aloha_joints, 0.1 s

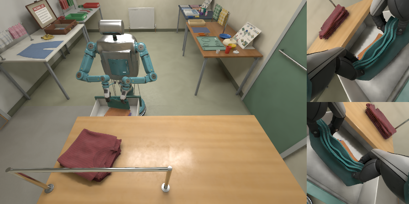R joints 49 27 -69 115 21 -94 71, 428 -76 800, -15 0 -99, 99 0 -15, 7, tips 15 35 124, 21 56 124, 4 57 125. L joints 39 24 -52 112 21 -88 42, 449 81 800, -15 4 -99, -95 27 16, 6, tips 17 -36 124, 22 -57 124, 5 -57 124. Torso joints 278. Base. Camera 1414 387 1793, -70 -2 -72, -2 100 -1
[0.682, 0.415, -0.914, 1.950, 0.369, -1.539, 0.730, 0.07, 0.017, -0.036, 0.124, 0.022, -0.057, 0.124, 0.005, -0.057, 0.124, 0.857, 0.468, -1.203, 2.010, 0.366, -1.641, 1.246, 0.07, 0.015, 0.035, 0.124, 0.021, 0.056, 0.124, 0.004, 0.057, 0.125, 0.278, 0.000, 0.000, 0.000]

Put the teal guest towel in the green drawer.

[0.731, 0.371, -0.905, 1.839, 0.421, -1.546, 0.688, 0.00, 0.018, -0.056, 0.116, 0.020, -0.047, 0.121, 0.005, -0.052, 0.122, 0.880, 0.451, -1.172, 1.924, 0.441, -1.614, 1.194, 0.00, 0.017, 0.057, 0.116, 0.020, 0.045, 0.120, 0.004, 0.052, 0.122, 0.278, 0.000, 0.000, 0.000]
